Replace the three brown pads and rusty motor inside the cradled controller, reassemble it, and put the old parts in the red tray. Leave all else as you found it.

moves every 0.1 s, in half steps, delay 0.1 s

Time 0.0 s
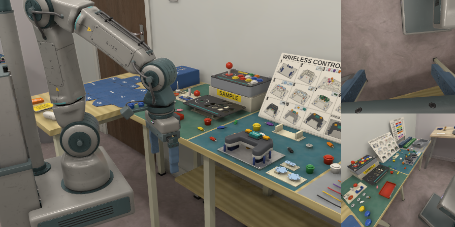C522 R488619461500600500457500590110e417521496

hold
B505500500
B518500500
B534500500
B547500500
B552500500
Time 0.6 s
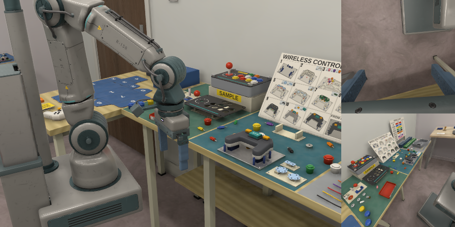C522 R499619467500600500457500590110e428521501

B550500501
B541500501
B527500501
hold
hold
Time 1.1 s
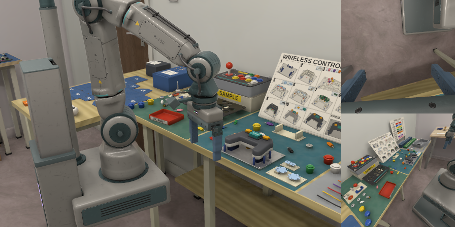C522 R516619475500600500456500590110e445521509

hold
hold
hold
hold
R514504520500510500472
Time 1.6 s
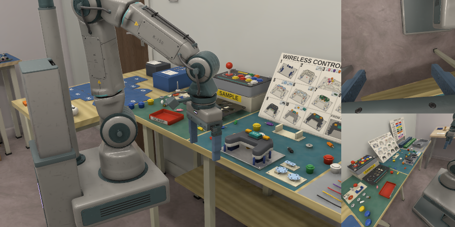C522 R515619474500600500456500590110e444521509

R531510544500522500500
R545516564500534500500
R553518577500540500500
R559518585500544500500
R560518587500544500500
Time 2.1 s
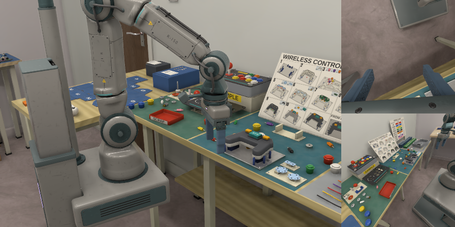C522 R526623491499600500485500599082e453521512

R560518587501544498500
R559520585501544498500
R559520585501544498500
R561520586501544498500
R558518586500544500500
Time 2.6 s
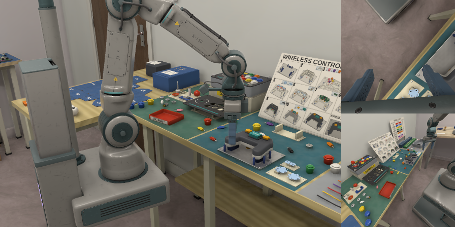C522 R542628514500600500525500597082e468522519

R558518586500544500500
R561518586501546498500
R559520585500544497500
R558520583501544498500
R555518581501542498500
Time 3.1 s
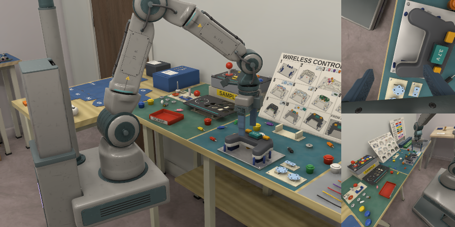C522 R557633537500600500562500579082e483528531

R547520569500534500500
R535526551500526500500
R523534532501518498500
R513536516501510498500
R505524507
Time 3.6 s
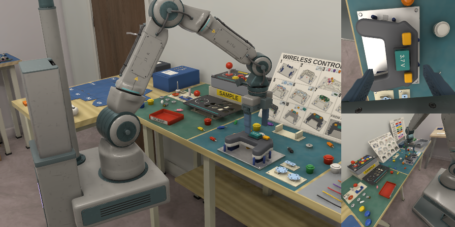C522 R566641549500600500578500563082e493534540

R503508503
hold
hold
R498514506
R495528512
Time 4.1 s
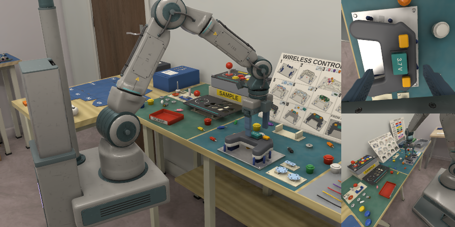C522 R566643550500600500578500563082e494535540

R497536513
R498534509
R497530503
R500522500500500500468
R500512500
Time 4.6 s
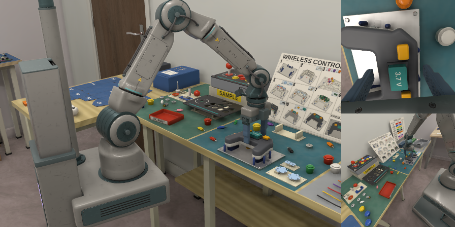C522 R565651552500600500578500563074e497537543

hold
R500502500
R500500500
R500492500
R500480500
R500462500
R496452502500498500500
